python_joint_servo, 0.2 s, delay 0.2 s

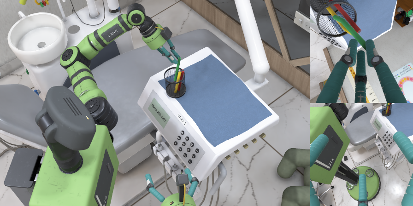R joints 77 35 -28 104 -42 89 -43, 330 -54 1421, -39 84 -37, 82 50 28, 102. L joints 106 127 -79 106 -73 87 120, 262 560 1199, 55 -14 -82, 59 76 26, 16. Torso joints 849. Camera 478 -560 2446, -17 58 -80, 98 14 -10
right.servo_j([1.349, 0.605, -0.481, 1.812, -0.736, 1.550, -0.754])
right.gripper.move(0.102)
left.servo_j([1.851, 2.222, -1.375, 1.856, -1.272, 1.518, 2.087])
left.gripper.move(0.016)
torso.move(0.849)

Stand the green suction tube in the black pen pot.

right.servo_j([1.352, 0.604, -0.481, 1.810, -0.735, 1.550, -0.753])
left.servo_j([1.895, 2.307, -1.566, 1.902, -1.328, 1.390, 2.003])
left.gripper.move(0.009)
torso.move(0.848)
